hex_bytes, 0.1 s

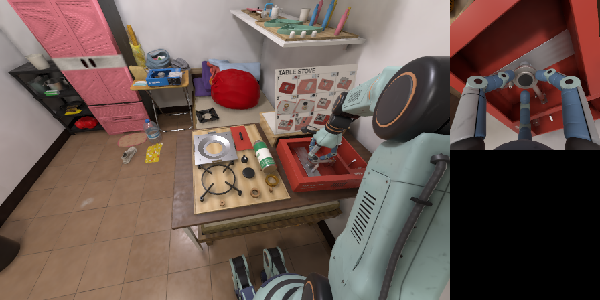R 405 515 433, 1 100 0, 83 -1 55, 41, tips 0 -29 146, 25 14 146, -25 15 147. Base. Camera 610, 0 74 67, 100 0 0

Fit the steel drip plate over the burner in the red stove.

8647C87C68057F772EDCF80086E7C777A7B67AD8867B17AD800800800
